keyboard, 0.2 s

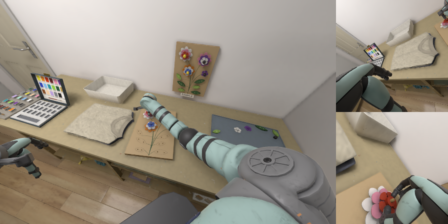R -105 564 560, 0 100 -1, -7 1 100, 13, tips 15 21 91, 15 55 91, 6 37 54. L -367 354 140, 0 100 0, 50 0 -87, 81, tips 13 10 103, 18 -89 104, 3 -90 105. Base. Head -30 40. Camera 606, 3 70 71, 100 -5 0

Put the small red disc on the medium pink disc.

R> z4 index 0 1 0
